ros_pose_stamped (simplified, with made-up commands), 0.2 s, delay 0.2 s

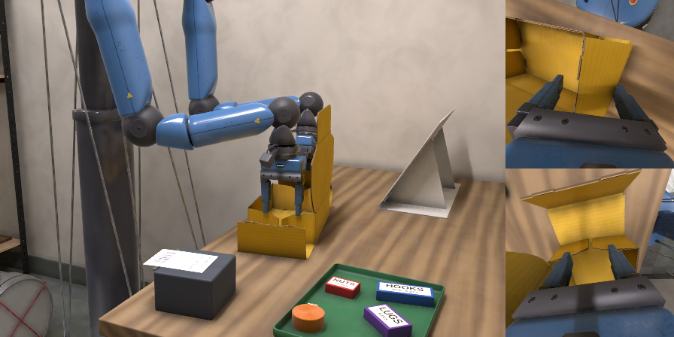R 442 -64 86, 1 0 -100, -99 -14 -1, 67. L 402 205 85, 5 -36 -93, -13 92 -36, 94. Base. Camera 851 -1165 454, -39 89 -23, 91 41 1
right_pose: {position: {x: 0.4419, y: -0.0640, z: 0.0856}, orientation: {x: -0.754, y: 0.656, z: -0.005, w: 0.004}}
right_gripper: {position: 0.0668}
left_pose: {position: {x: 0.4023, y: 0.2046, z: 0.0850}, orientation: {x: -0.069, y: 0.980, z: -0.185, w: 0.014}}
left_gripper: {position: 0.0940}
base: {forward: 0.0000, left: 0.0000, turn_left: 0.000}

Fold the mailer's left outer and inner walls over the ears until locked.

right_pose: {position: {x: 0.4376, y: -0.0662, z: 0.0722}, orientation: {x: -0.754, y: 0.657, z: 0.000, w: 0.001}}
right_gripper: {position: 0.0681}
left_pose: {position: {x: 0.3983, y: 0.2421, z: 0.0612}, orientation: {x: -0.067, y: 0.953, z: -0.294, w: 0.020}}
left_gripper: {position: 0.0937}
base: {forward: 0.0000, left: -0.0002, turn_left: -0.001}
